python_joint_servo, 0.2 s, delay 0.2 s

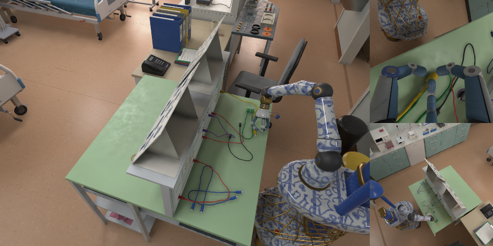R joints 75 51 36 90 -5 76 -78, 369 -252 32, -8 59 -80, 80 52 30, 22, tips 0 -19 132, 17 9 133, -16 10 133. Torso joints 465. Base. Camera 526 790 1185, 21 -62 -75, -95 -32 0
arm.servo_j([1.301, 0.892, 0.627, 1.567, -0.087, 1.322, -1.361])
arm.gripper.move(0.022)
arm.move_thumb(0.000, -0.019, 0.132)
arm.move_index(0.017, 0.009, 0.133)
arm.move_middle(-0.016, 0.010, 0.133)
torso.move(0.465)
base.move(0.000, 0.000, 0.000)

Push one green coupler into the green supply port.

arm.servo_j([1.300, 0.891, 0.628, 1.559, -0.086, 1.332, -1.361])
arm.gripper.move(0.023)
arm.move_index(0.018, 0.010, 0.133)
arm.move_middle(-0.017, 0.010, 0.132)
